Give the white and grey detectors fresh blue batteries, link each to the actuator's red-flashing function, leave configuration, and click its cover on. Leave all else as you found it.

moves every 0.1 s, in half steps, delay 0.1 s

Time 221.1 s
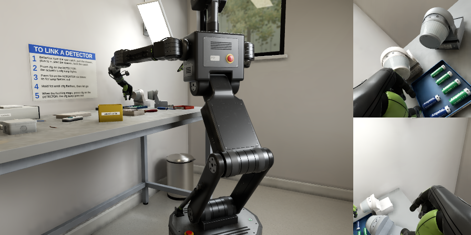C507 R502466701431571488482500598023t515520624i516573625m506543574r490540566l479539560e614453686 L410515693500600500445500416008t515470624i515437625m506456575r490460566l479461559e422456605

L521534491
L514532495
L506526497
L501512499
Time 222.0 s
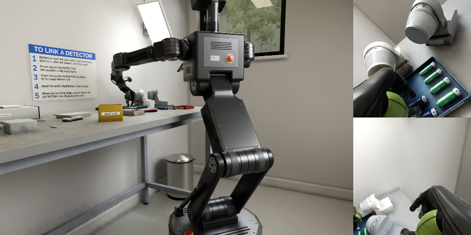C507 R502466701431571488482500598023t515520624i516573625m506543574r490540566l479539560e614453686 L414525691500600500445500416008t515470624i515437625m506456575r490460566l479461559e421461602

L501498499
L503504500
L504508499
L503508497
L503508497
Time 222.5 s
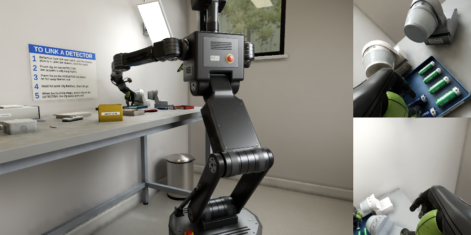C507 R502466701431571488482500598023t515520624i516573625m506543574r490540566l479539560e614453686 L414526691500600500445500416008t515470624i515437625m506456575r490460566l479461559e421462603

L501508499
L501504499
L501502499
L503502497
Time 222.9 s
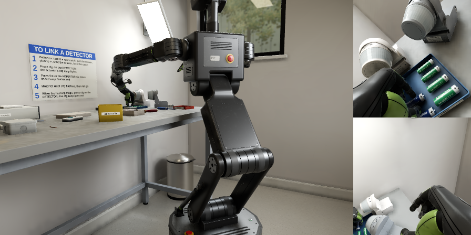C507 R502466701431571488482500598023t515520624i516573625m506543574r490540566l479539560e614453686 L414528691500600500445500416008t515470624i515437625m506456575r490460566l479461559e421463603

L503502497
L503496497
hold
hold
hold
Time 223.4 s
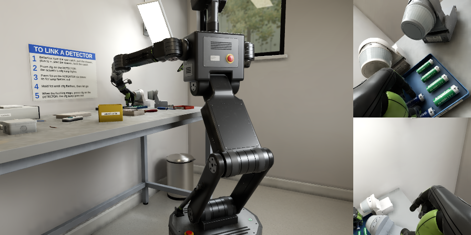C507 R502466701431571488482500598023t515520624i516573625m506543574r490540566l479539560e614453686 L414528691500600500445500416008t515470624i515437625m506456575r490460566l479461559e421463603

hold
hold
hold
L503496500t500494500i500504500
hold
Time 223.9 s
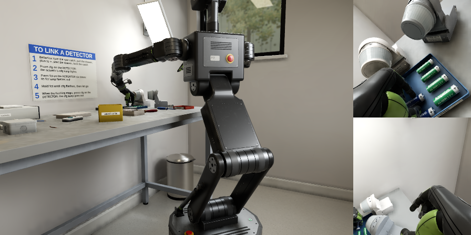C507 R502466701431571488482500598023t515520624i516573625m506543574r490540566l479539560e614453686 L414528691500600500445500416008t515470624i515437625m506456575r490460566l479461559e421463603

Li500504500
Lt500499500i500501500
Lt501493498i501507498m500500499r500500499l500500499
Lt501487495i502513495m500500497r500500497l500500497
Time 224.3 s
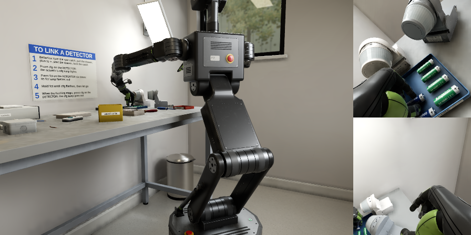C507 R502466701431571488482500598023t515520624i516573625m506543574r490540566l479539560e614453686 L414528691500600500445500416003t515466625i515440626m506456575r490460566l479461559e422463603

L503496497t502483494i503517494
L503492497i503516494m500500497r500500497l501500497
L501486499t502484494m500500497r500500497
L501476499m500500497r500500497l501499498
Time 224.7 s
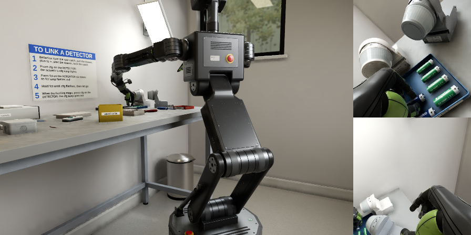C507 R502466701431571488482500598023t515520624i516573625m506543574r490540566l479539560e614453686 L414528691500600500445500416001t515464624i516442625m506456572r490460563l479461556e421462603

L504466499m500500497r500500497l500500498
L504460499
L504462499m500500497r500499497l500500498
L501474499
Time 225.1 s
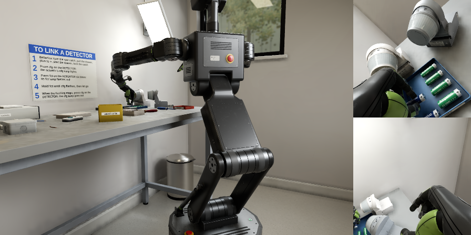C507 R502466701431571488482500598023t515520624i516573625m506543574r490540566l479539560e614453686 L414522691500600500445500416000t515464624i516441625m506456568r491460559l479460554e420460602

Lm500500497l500499498
hold
Lm500500497r499499499l500499499
L504498499
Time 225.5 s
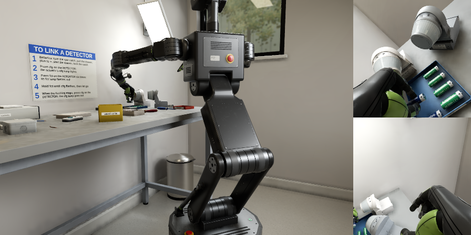C507 R502466701431571488482500598023t515520624i516573625m506543574r490540566l479539560e614453686 L414519691500600500445500416000t515464624i516441625m507456564r490459557l479459551e420459601

hold
L504496499i502516494m500499499r500498499l500499499
L507496499
hold
hold
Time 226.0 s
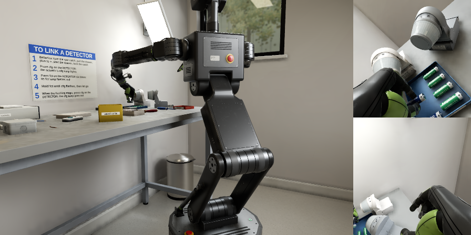C507 R502466701431571488482500598023t515520624i516573625m506543574r490540566l479539560e614453686 L414519691500600500445500416001t515464624i516441625m507455562r490457556l478458551e420459601

hold
R499498496 L501472499
R496498493 L507446499501502499500
R499498493 L534432501509508489500
L564430503515516478500e495488491
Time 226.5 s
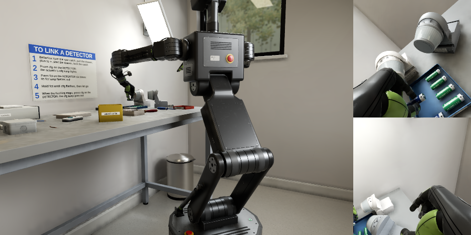C507 R501466701431571488482500598023t515520624i516573625m506543574r490540566l479539560e613453686 L414513691500600501445501417001t515464624i516441625m507455562r490457556l478458551e420457600

L585436505522524468500
L600444506526530461500
L609450507526532458500
L610450508528532457500
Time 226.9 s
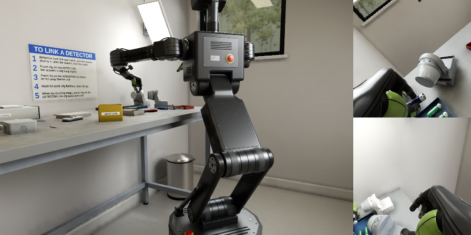C507 R501466700431571488482500598023t515520624i516573625m506543574r490540566l479539560e613453686 L435498693528595515433531432001t515464624i516441625m507455562r490457556l478458551e419459598

L610452508528532457500
L612452509528532457500e530570532
L612450509529532458500e546590545
L609454509529530458500e558590552
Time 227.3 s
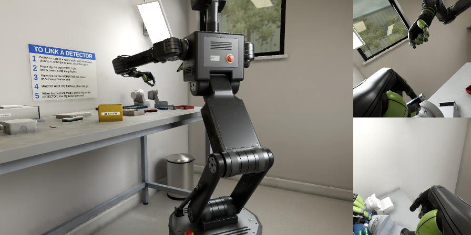C507 R501467700431571488482500598023t515520624i516573625m506543574r490540566l479539560e613453686 L461487695561576522435564459001t515464624i516441625m507455562r490457556l478458551e425473604

L607454511526530458500e569578561
L599458511525528462500e578566564
L579466507519522471500e567544552
L555478505513516479500e550524538
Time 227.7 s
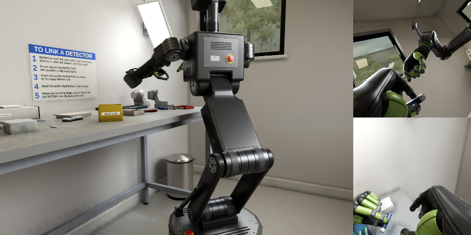C507 R501467700431571488482500598023t515520624i516573625m506543574r490540566l479539560e613453686 L483477697585549519452587486001t515464624i516441625m507455562r490457556l478458551e440488616

L528486501507508487500e528510523
Le510502507
hold
hold
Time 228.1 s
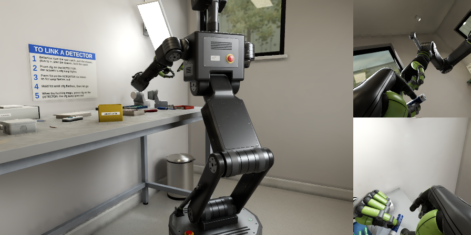C507 R501466700430571488482500598023t515520624i516573625m506543574r490540566l479539560e613453686 L489474697589542516459591492000t515464624i516442625m507455562r490457556l478458551e443489618

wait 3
L500498497
hold
hold
R486500491
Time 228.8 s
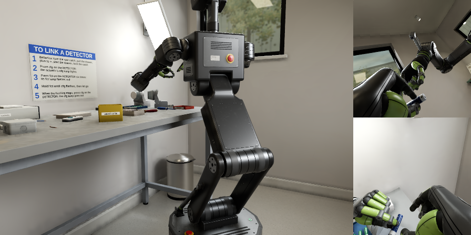C507 R501467700430571488482500598023t515520624i516573625m506543574r490540566l479539560e613453686 L488474697589542516459591492000t515464624i516442625m507455562r490457556l478458551e443489618

R473504484
R469508482
R471510484
R478512488
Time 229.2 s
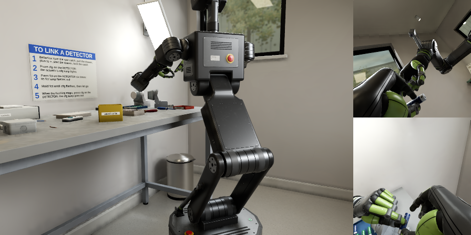C507 R495468697431571488482500598023t515520624i516573625m506543574r490540566l479539560e607454687 L488475697589542516459591492000t515464624i516442625m507455562r490457556l478458551e443489618

R487512493
R496506496
hold
R501498499
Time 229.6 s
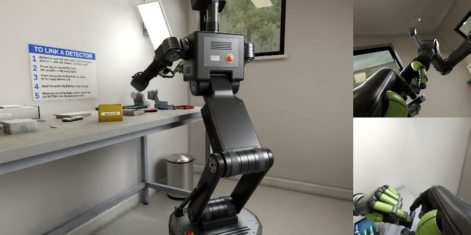C507 R493470697430571488482500598023t515520624i516573625m506543574r490540566l479539560e605455687 L488474697589542516459591492000t515464624i516442625m507455562r490457556l478458551e443489618

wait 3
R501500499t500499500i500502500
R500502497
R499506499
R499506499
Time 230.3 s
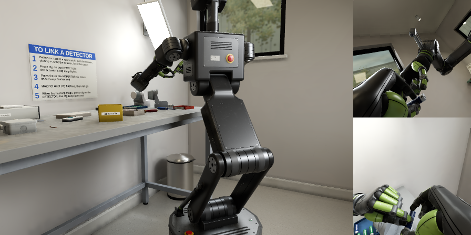C507 R492471697430571488482500598024t515520624i516574625m506543574r490540566l479539560e604456687 L488474697589542516459591492000t515464624i516442625m507455562r490457556l478458551e443489618

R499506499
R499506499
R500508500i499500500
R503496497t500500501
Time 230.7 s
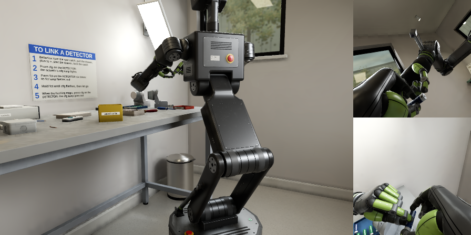C507 R492473697430571488482500598025t516519624i516574625m506543574r490540566l479539560e604457687 L488475697589542516459591492001t516464624i516443625m507455562r490457556l478458551e443489618

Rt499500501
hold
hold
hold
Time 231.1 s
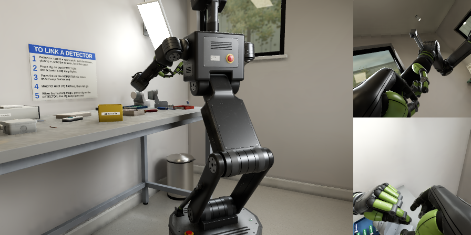C507 R492472697431571488482500598025t515519625i515575625m506543574r490540566l479539560e604457687 L488474697589542516459591492000t516458622i517448623m507455562r490457556l478458551e443489618

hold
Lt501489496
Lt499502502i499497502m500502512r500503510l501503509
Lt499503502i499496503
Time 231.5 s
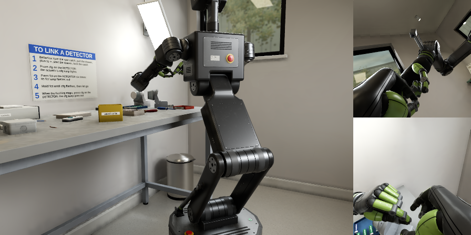C507 R492472697430571488482500598025t515519625i515575625m506543574r490540566l479539560e604457687 L488474697589542516459591492000t516458622i517448623m507455563r490457556l478458551e443489618

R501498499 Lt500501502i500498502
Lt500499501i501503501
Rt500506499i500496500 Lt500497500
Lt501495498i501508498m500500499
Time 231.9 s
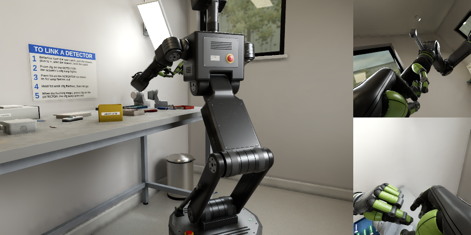C507 R492472697430571488482500598024t515520625i515574625m506543574r490540566l479539560e604457687 L488474697589542516459591492000t515460625i517446626m507457574r490460566l479461559e443489618

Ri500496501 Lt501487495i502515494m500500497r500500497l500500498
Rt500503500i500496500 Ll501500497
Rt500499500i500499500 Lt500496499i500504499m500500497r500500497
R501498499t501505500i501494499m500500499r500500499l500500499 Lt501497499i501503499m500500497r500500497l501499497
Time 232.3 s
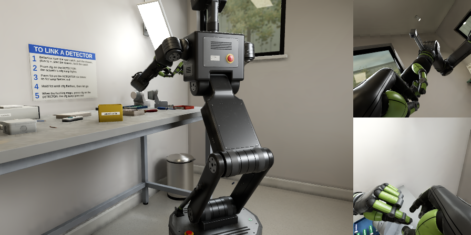C507 R492472697430571488482500598016t515525624i515570625m506543574r490540566l479539560e604457687 L488474697589542516459591492000t514459624i517448626m507457571r490460563l479461557e443489618

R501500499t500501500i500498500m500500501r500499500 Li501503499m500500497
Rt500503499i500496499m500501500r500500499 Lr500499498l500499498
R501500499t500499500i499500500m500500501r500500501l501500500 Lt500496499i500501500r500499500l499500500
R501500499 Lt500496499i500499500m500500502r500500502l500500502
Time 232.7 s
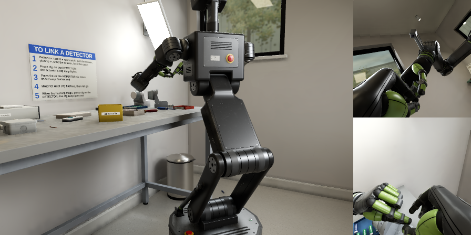C507 R492473697430571488482500598012t515528624i515566625m506544574r490540566l478539559e604457687 L488474697589542516459591492000t515461624i517450625m507457568r490459560l479460555e443489618

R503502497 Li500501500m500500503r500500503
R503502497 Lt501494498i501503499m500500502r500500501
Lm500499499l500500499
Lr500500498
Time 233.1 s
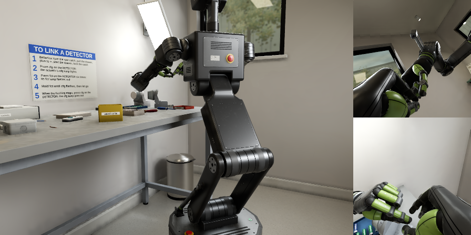C507 R492473697430571488482500598014t515527624i515567625m506543574r490540567l479539559e604457687 L488474697589542516459591492000t515459624i518448626m507457570r490459562l479460556e443489618

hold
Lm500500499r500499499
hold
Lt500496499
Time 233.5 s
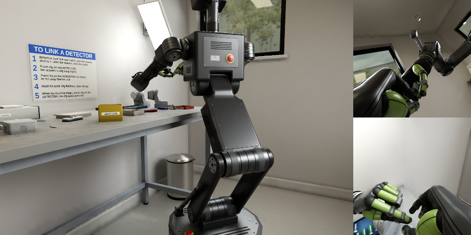C507 R492473697430571488482500598014t515527624i515567625m506543574r490540567l479539559e604457687 L488474697589542516459591492000t515459624i518448626m507456569r490459561l479460555e443489618

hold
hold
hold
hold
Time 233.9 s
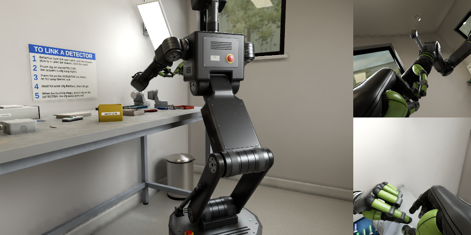C507 R492473697430571488482500598014t515527624i515567625m506543574r490540567l479539559e604457687 L488474697589542516459591492000t515459624i518448626m507456568r490459561l479460555e443489618

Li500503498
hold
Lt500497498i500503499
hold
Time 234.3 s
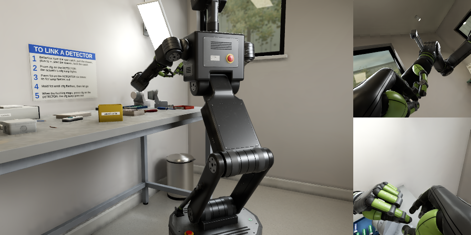C507 R492473697430571488482500598014t515527624i515567625m506543574r490540567l479539559e604457687 L488474697589542516459591492000t514458624i518447625m507456568r490459561l479460555e443489618

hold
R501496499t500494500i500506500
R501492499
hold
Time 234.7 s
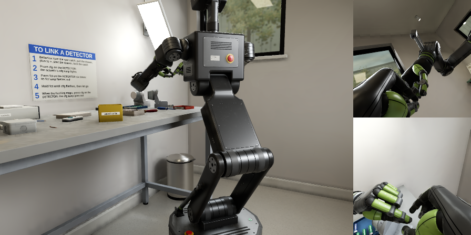C507 R492473697430571488482500598020t515523624i515572625m506543574r490540567l479539559e604457687 L488474697589542516459591492000t514459623i518448626m507456568r490459561l479460555e443489618

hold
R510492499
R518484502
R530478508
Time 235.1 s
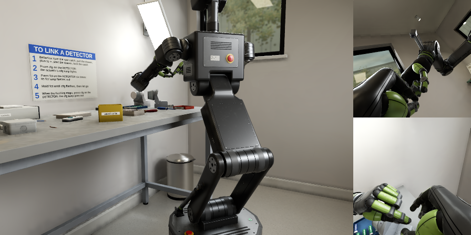C507 R493472697430571488482500598022t515521624i515573625m506543574r490540567l479539559e605457687 L488474697589542516459591492000t514459623i518448626m507456568r490459561l479460555e443489618

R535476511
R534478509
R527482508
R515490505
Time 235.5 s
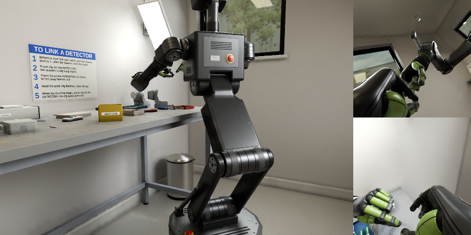C507 R501467700430571488482500598023t515521624i515573625m506543574r490540567l479539559e612454686 L488474697589542516459591492000t514459623i518448626m507456568r490459561l479460555e443489618

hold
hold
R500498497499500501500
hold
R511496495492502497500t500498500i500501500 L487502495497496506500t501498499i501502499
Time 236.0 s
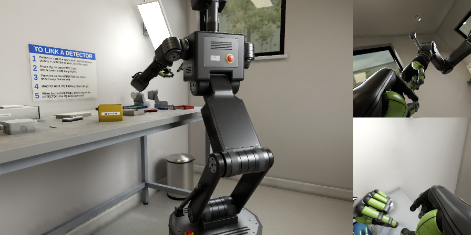C507 R501467700430570487482500598023t515521624i515573625m506543574r490540567l479539559e613454686 L488474697589542516459591492000t514459623i518448626m507456568r490459561l479460555e443489618

R527492488479504490500 L463510491491490514500t501504500i500496500m500500502r500500502l500500502
R540490484468508484500 L432518484484482524500t500511501i499488501m500500505r500502503l500500503
R550490480459510481500 L404526481478474532500t500512501i498487501m500500505r500501505
R554488476454510481500e516468496 L389530479475470538500i498491500r500501503l500500502e439456448
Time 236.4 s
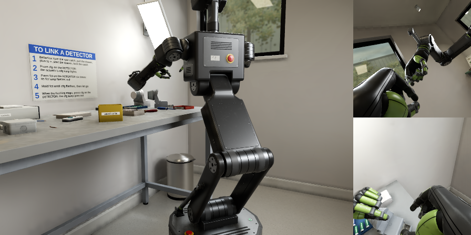C507 R508466697435573477488520597025t515519624i515574625m506543574r490540567l479539559e615450685 L477478696581555520448583480003t515466624i517440626m507456572r490460563l478460558e434486610

R556488474452510479500 L384532481472470540500
R558490477452512479500 L384532481471470542500t500501500i499500499
R557490479452512479500 L389532482472468540500t500499500l501501501
R553490480457508481500 L389534482472468540500i499500500
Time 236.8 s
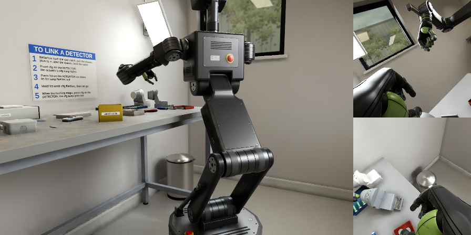C507 R520463691443569456502554584025t515519624i515574625m506543574r490540567l479539559e619445684 L450487692554581522435557451011t515472624i516435625m507456574r490460566l478460559e424475600

R544492483465506484500 L387534483472470540500
R530496488478504488500 L387534483474470542500e483456491
R511498495490502496500 L389534482472470543500
R503498497 L398542484474472539500
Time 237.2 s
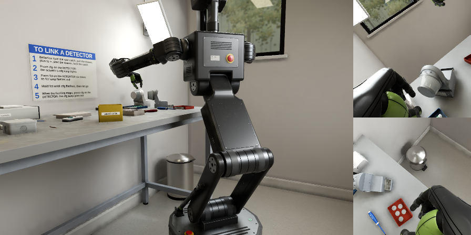C507 R528462688447564444511570570025t515519624i515574625m506543574r490540567l479539559e620445684 L427495689526595514436528429010t515471624i515435626m507456574r490460566l479461560e421469598

L418558490480476531500
L446566493487484521500
L477558497494494511500
L496538498
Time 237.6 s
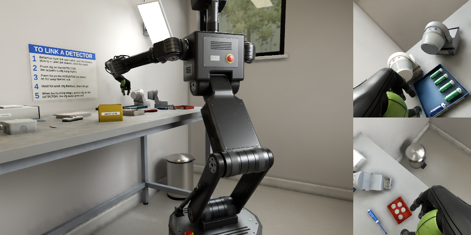C507 R528462688447563444512571569025t515519624i515574625m506543574r490540567l479539559e620445684 L407508686502600501446502416010t515471624i515435626m507456574r490460566l479461560e421466599

L503516497500500503500t500499500
L504500499
hold
hold
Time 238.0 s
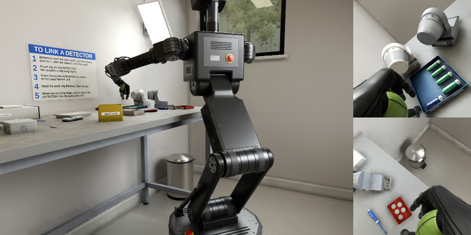C507 R528462688447563444511571569025t515519624i515574625m506543574r490540567l479539559e620445684 L406513686500600500447500415009t515470624i515435626m507456574r490460566l479461560e421468599

R503498500
hold
R503500500 L506496500
R503500500
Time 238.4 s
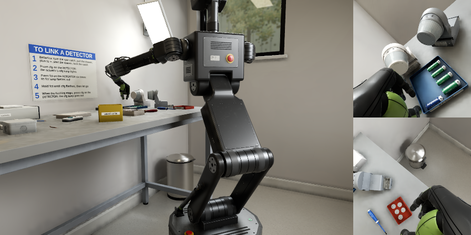C507 R528462688447563444511571569025t515519624i515574625m506543574r490540567l479539559e620445684 L406513686500600500447500415009t515470624i515435626m507456574r490460566l479461560e421468599

hold
hold
L513510496
L524522493500498500500
L527530491500496500500
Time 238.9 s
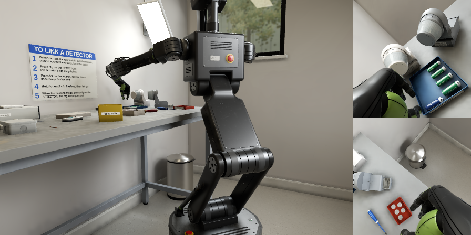C507 R528462688447563444511571569025t515519624i515574625m506543574r490540567l479539559e620445684 L408515686500600500447500415009t515470624i515435626m507456574r490460566l479461560e421470597

L524532491500496500500
L517530495
L507524499e503506500
L504522499e503504503
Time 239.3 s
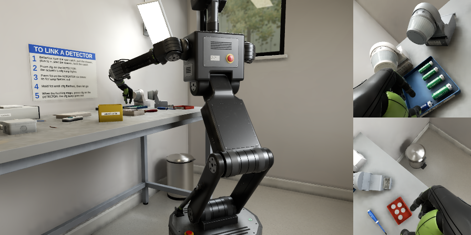C507 R528462688447563444511571569025t515519624i515574625m506543574r490540567l479539559e620445684 L412522685500600500449500414009t515470624i515435626m507456574r490460566l479461560e421473595

L503518500
L508512509
L514504520
L518504524
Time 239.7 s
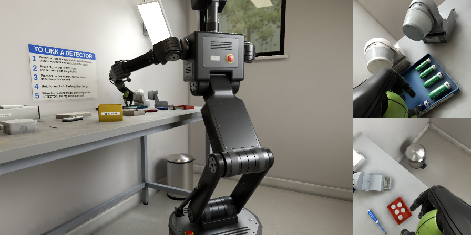C507 R528462688447563444511571569025t515519624i515574625m506543574r490540567l479539559e620445684 L413526686500600500449500414010t515470624i515435626m507456574r490460566l479461560e422474597

L516498523
L511490514
L504480504
L492472497
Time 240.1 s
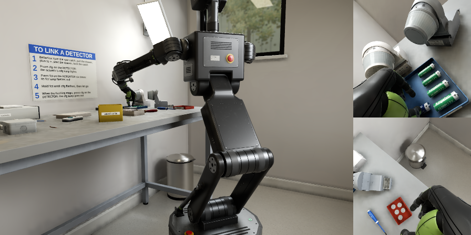C507 R528462688447563444511571569025t515519624i515574625m506543574r490540567l479539559e620445684 L415525691500600499449500414010t515470624i515435626m507456574r490460566l479461560e423473600

L482470493
L480474491
L482478493
L489486494
